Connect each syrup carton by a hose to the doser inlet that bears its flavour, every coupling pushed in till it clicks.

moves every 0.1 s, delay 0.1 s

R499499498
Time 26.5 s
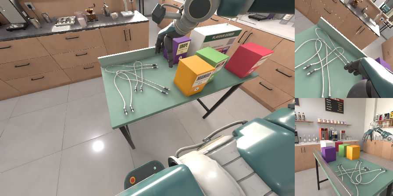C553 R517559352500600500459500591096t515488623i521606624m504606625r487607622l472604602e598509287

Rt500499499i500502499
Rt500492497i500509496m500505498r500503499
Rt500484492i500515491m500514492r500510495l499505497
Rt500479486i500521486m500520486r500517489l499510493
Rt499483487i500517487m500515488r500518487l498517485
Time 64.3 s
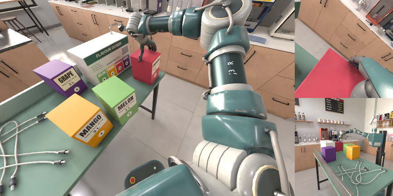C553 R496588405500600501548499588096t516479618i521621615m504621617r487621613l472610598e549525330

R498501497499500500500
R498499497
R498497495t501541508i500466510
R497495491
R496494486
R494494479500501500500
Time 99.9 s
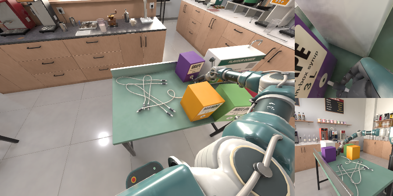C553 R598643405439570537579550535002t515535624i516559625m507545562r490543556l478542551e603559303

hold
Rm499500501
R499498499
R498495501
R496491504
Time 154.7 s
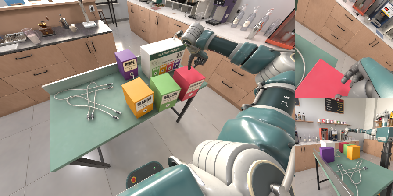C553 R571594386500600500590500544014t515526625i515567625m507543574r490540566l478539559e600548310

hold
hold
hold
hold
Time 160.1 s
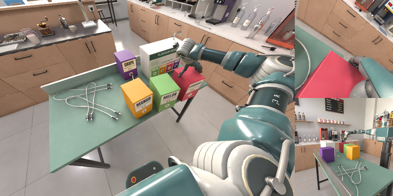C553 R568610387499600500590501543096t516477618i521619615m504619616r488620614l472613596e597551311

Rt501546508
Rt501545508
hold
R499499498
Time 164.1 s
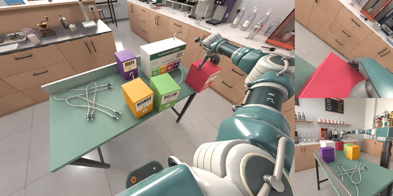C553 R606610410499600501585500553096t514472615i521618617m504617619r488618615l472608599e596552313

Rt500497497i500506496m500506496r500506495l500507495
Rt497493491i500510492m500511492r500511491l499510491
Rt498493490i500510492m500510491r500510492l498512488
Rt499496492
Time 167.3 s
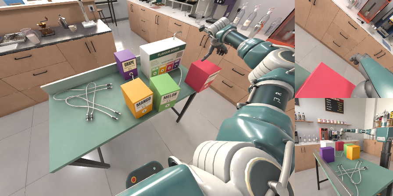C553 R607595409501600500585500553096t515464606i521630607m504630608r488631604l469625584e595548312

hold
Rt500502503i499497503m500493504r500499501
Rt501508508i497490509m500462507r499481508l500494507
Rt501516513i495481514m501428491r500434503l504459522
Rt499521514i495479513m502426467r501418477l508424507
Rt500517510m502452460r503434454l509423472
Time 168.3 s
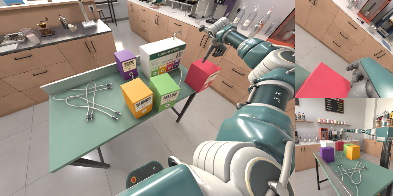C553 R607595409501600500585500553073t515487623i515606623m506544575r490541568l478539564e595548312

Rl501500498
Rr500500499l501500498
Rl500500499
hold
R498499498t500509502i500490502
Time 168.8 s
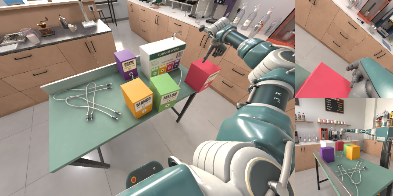C553 R607595409501600500585500553072t515488623i515606623m506544574r490540566l479539560e595548312

R491498495501500500500t500515502i500484502
R480497492502499501500t500516499i500483496
R466495487t500512494i500487491
R454494483502499501500t500511488i501488484
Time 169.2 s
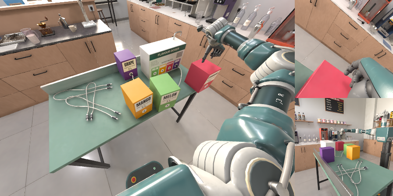C553 R601595407500600501585499553048t515503624i515588623m506544574r490540566l478539560e596548310

R446493481502498502500t501511485i501489487
R443493479502498502500t501510488i501490492
R441493479502499502500t501512492i501490497e497494502
R441493479502499502500t501510497i501494499
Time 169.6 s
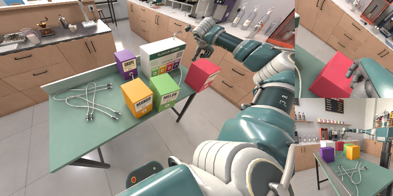C553 R580592400498600505584499555028t516517608i516574608m506544574r490540566l478539560e598548309

R441493480502498502500t501505499i501495500
R441493479502498502500t500501500
R441493479502498502500i500498500
R443493480502499502500t500501500
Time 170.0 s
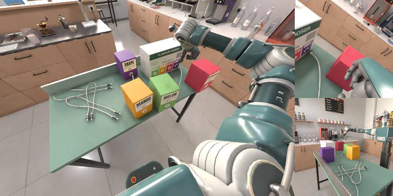C553 R555590392495600508582499557018t517523607i517568608m506544574r490540566l478539560e595546312

R446494481502499502500t500501499i500497499e481492515
R451494482502499502500t500507498i501492497m500500498r500500498l501501498e481492514
R463495486501499502500t500501500i500499500m500499500r500500499l501500500e485492510
R476497490t500501501i499502501r500499500e491496506
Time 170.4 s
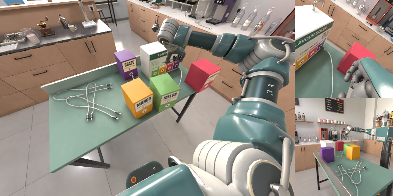C553 R534587385493599512581499558012t517527605i518564606m506544573r490540565l479539559e587543318

R489498495500499501500i499504502m500500501r500500501l500500501
hold
Ri500501500
hold
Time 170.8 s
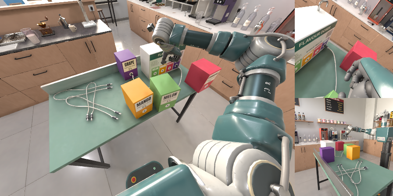C553 R530587384492599511581500559014t517526607i517567608m506543574r490540566l479539560e584541320

R499498499
R499494499e500495500
R499486498e500487500
R499478498e500481500
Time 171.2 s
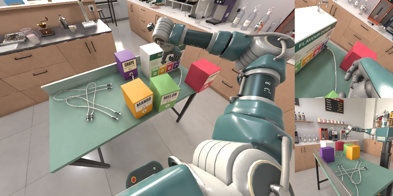C553 R530587384492599511581500559014t517526607i517568608m506543574r490540566l479539560e584542320

R499472498e500478500
R499473498e500478500
R499477498e501479500
R500479499e501479500
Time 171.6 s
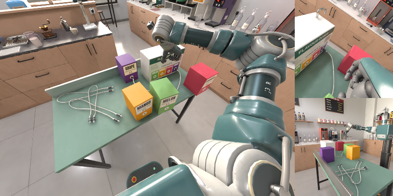C553 R529585384492599511581500559014t517526607i517568608m506543574r490540566l479539560e584542320

R500481499e501478500
R500488498e501484500
hold
hold
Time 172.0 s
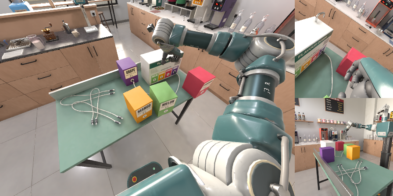C553 R530588384492599511581500559014t517526607i517568608m506543574r490540566l479539560e584542320

R499499499
hold
hold
R499498498 B501500503
B503502513
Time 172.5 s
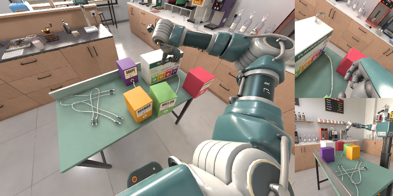C553 R530588384492599511581500559014t517526607i517568608m506543574r490540566l479539560e584542320

B506505527
B509509542
B512511554
B514513564
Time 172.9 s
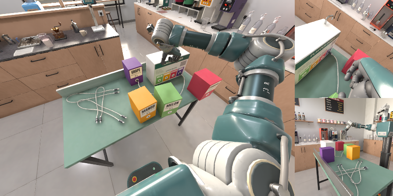C553 R529588384491599511581500559014t517526607i517568608m506544574r490540566l479539560e583542321

B515514571
B516516576
B516516578
B516516577
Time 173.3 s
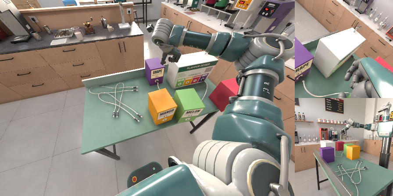C553 R529588384492599511581500559014t517526607i517568608m506544574r490540566l479539560e584542320

B515515573
B514513566
B512511557
B510509546
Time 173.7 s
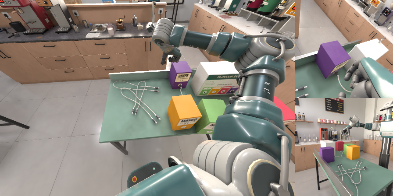C553 R530588384492599511581500559014t517526607i517568608m506544574r490540566l479539560e585542320

B507506533
B504503518
hold
hold
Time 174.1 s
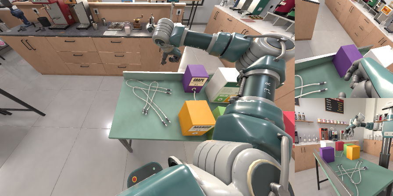C553 R530587384492599511581500559014t517526607i517568608m506543574r490540566l479539560e585542320

hold
hold
hold
hold
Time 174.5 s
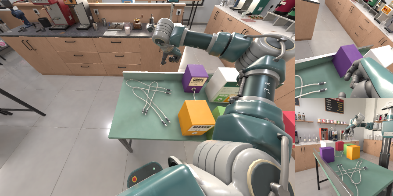C553 R530587384491599511581500559014t517526607i517568608m506544574r490540566l479539560e584542320

hold
hold
R500505492
R500512486
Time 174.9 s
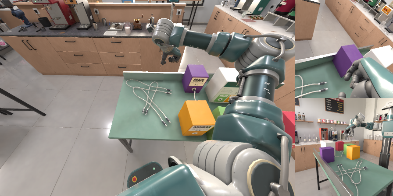C553 R530588384492599511581500559014t517526607i517568608m506544574r490540566l479539560e584542320

R501523476
R502531467
R502538460
R502540458501501501500
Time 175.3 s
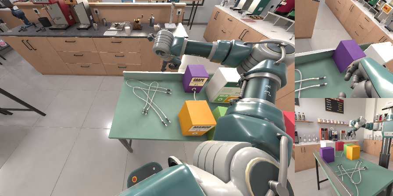C553 R530596375492599512581500559014t517526607i517568608m506544574r490540566l479539560e588545318

R502541457
R502542457
R502542457
R502542457e503513497
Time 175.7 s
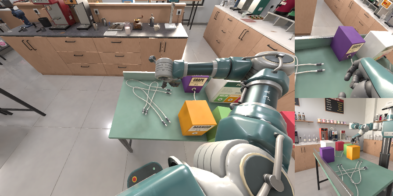C553 R531614359491599513581500558014t517526607i517568608m506544574r490540566l479539560e592552315

R502542457500500501500e501512498
R502542457
R502542457
R502541458500501500500
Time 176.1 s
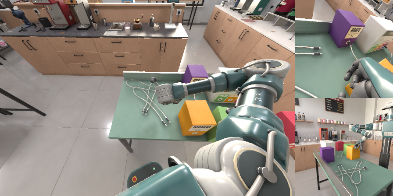C553 R532632341490599513581500558014t517526607i517568608m506544574r490540566l479539560e593558315

R501541458
R501541459
R502540465501500501500
R502536472
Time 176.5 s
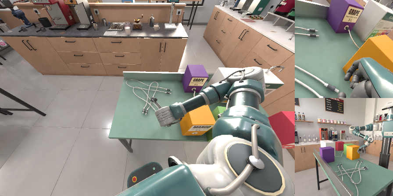C553 R533649325491599514582500558014t517526607i517568608m506544574r490540566l479539560e588568318

R501527482
R499518491e492508504
R499508497e496502502
hold
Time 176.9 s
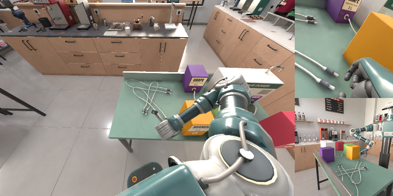C553 R534661317490598515582500558014t517526607i517568608m506544574r490540566l479539560e583576320

hold
hold
R500500499
R497503503i500499500
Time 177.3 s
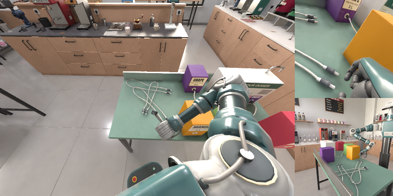C553 R534662317490598515582500558014t517526607i517568608m506544574r490540566l479539560e583576320

R493508510499501500500
R489515517
R487520522t500501500
R489522518
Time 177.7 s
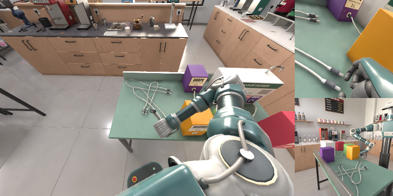C553 R532665321490599514582501557014t517526607i517567608m506543574r490540566l479539560e580577321

R494520509500501500500
R498516501
R500510499
R500505499
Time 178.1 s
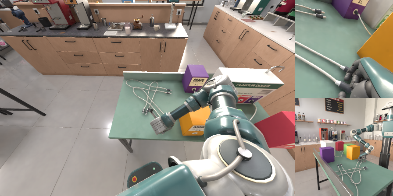C553 R529674326490599514583501556013t517527607i517567608m506543574r490540566l479539560e576580323

Rm500500501
hold
Rm500500502
Rm500500503
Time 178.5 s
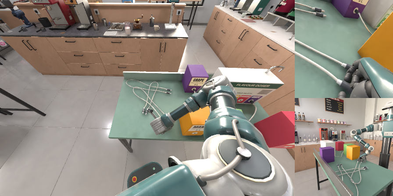C553 R529675326490599514583500556013t517527607i517567608m506543573r490540566l479539560e575581323

hold
R499502498t500501499i500498499m500500502
Rt501504498i501496498m500501500r500500498l500500499
Rt501507497i501493497m500500497r500500497l501500497
Rt501508497i501493497m500500497r500500497
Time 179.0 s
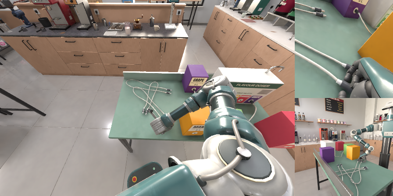C553 R529675326490599514583500556010t517529606i518564607m506544572r490540565l479539559e575581323

Rt501507498i501494498m500500497r500500497l501501497
Rm500500497r500500497l501500497
Rt500504499i500496499m500500497
Rt500505499i501495499m500500497r500500497l500500498
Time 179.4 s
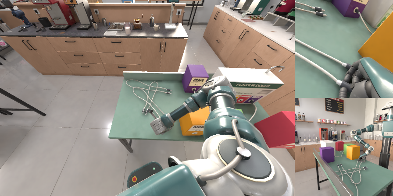C553 R529675326490599514583501556002t518535604i518560605m506543567r490540561l479540555e575581323

R500500499i501494499m500500497l500500498
Rt500506498i501493498r500501497l500500498
Rm500501498l500501498
Ri501493498r500501498
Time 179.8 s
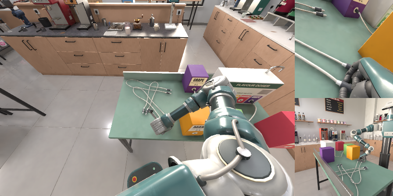C553 R529675326490599514583501556001t518535605i518560606m506543564r490541558l479540553e575581323

Rr500501498l500501499
R499498499t501508497i502491497m500501499l500501499
R499493499i502491496r499501499
R496483499t501510496i502490495r499502499
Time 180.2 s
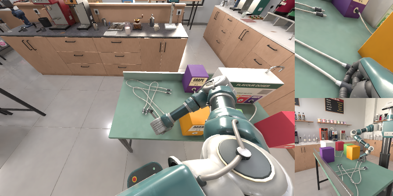C553 R529675326490599513583501556002t518535605i519559607m506545563r490542556l478541551e575581323

R491473498501503500500
R482466497501506500500
R472462496502509500500e480494512
R464460496502511500500e469493517
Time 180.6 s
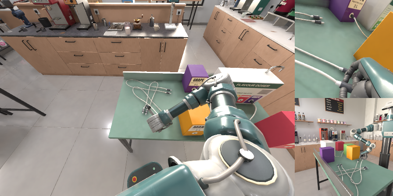C553 R524663326490598515586500552002t518536605i519559607m506545563r490543556l478542551e575578324

R459461497502513500500e458487521
R456465499502514500500e448480522
R453470503502515500500e441471521
R451475507502515500500e439467516
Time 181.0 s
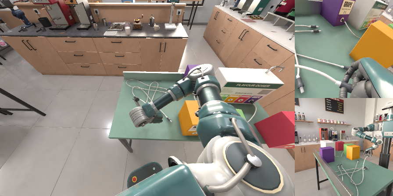C553 R507648325493598520594500534002t517536605i519559607m506545563r490543556l478542551e558573332

R448479511501515500500e440465510
R447483512501515500500e438466503
R446485513501515500500e440468498
R446487513501514500500e446480493
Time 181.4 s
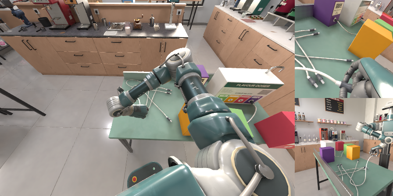C553 R486640330498597523599499513002t517536605i519559607m506545563r490543556l478542551e532560336

R446490514501513500500
R445493514501511500500
R445495515500510501500
R448500512500509501500
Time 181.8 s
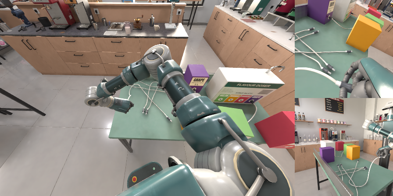C553 R464635336502597524600499495002t517536605i519559607m506545563r490543556l478542551e511555332

R454505507500507501500e461523481
R465516496499503501500e470535482
R478530485497500501500e483546484
R491540476496497501500e496551487
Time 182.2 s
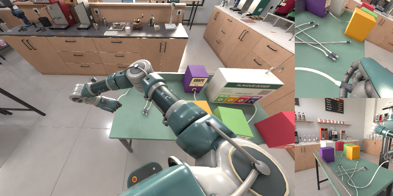C553 R447640337503598521599499486002t517536605i519559607m506545563r490543556l478542551e495565325

R502544472497495501500e504551489
R510543470499494501500e510540492
R515541470499494501500e513534494
R516533474500495500500e512526495
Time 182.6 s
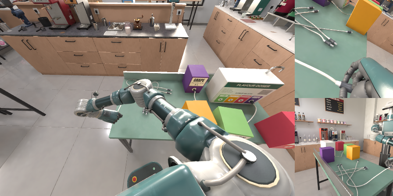C553 R447658326502598518600499493002t517536605i519559607m506545563r490543556l478542551e496584320

R513524481500497500500
R507513489
R503506495
hold
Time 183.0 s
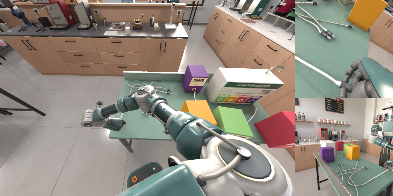C553 R452667320501598517600500497002t517536605i519559607m506545563r490543556l478542551e500592319

hold
Rt502510496i501489494
hold
hold
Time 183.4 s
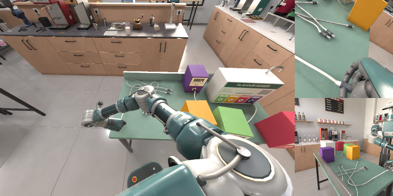C553 R452667320501598517600500497002t518535606i518559607m506545563r490543556l478542551e500592319

R500499500
hold
hold
hold
R501503499
